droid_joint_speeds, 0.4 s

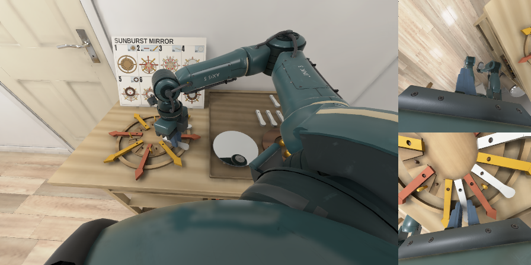R joints 104 47 -105 120 -85 81 44, 384 -170 831, 0 0 -100, 46 -89 0, 13. L joints 134 63 -109 125 -61 96 -122, 328 247 975, -2 -1 -100, -3 -100 1, 0. Torso joints 260. Base. Head -37 46. Camera 94 -49 1189, 56 -42 -72, -61 -80 0

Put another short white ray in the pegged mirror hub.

[-0.03, 0.00, -0.02, 0.00, -0.04, -0.03, 0.01, 1.00, 0.00, 0.00, 0.00, 0.00, 0.00, 0.00, 0.00, 1.00, 0.000, 0.000, 0.000, 0.000, 0.00, 0.00]
